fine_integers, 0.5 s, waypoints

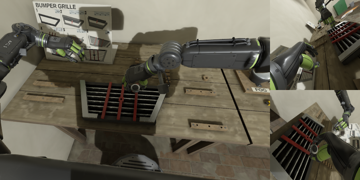R 412 41 101, 14 1 -99, -4 100 0, 35, tips 15 21 124, 24 71 125, 7 72 125, -10 43 56, -22 41 51. L 547 340 116, 7 -42 -90, -15 89 -43, 24, tips 15 -27 124, 24 -66 126, 6 -66 125, -10 -40 66, -21 -39 60. Base. Head 6 55. Camera 96 10 543, 57 6 -82, 11 -99 0
41240,4149,10064,-535,29957,89,3546,1518,2096,12415,2388,7121,12508,666,7164,12515,-1050,4284,5615,-2193,4145,5067,54695,34049,11645,-2515,30189,-6777,2389,1527,-2742,12448,2371,-6649,12559,607,-6613,12489,-964,-4013,6588,-2142,-3898,5955,0,0,0,1057,9613

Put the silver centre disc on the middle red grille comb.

38182,10639,7622,-527,29984,182,2015,1616,3649,12065,2225,6487,12381,652,6431,12302,-1072,4309,5608,-2119,4062,5113,54703,34090,11649,-2511,30183,-6763,2402,1537,-2690,12467,2373,-6643,12561,605,-6620,12486,-969,-4024,6545,-2105,-3911,5921,0,-7,2,1062,9611
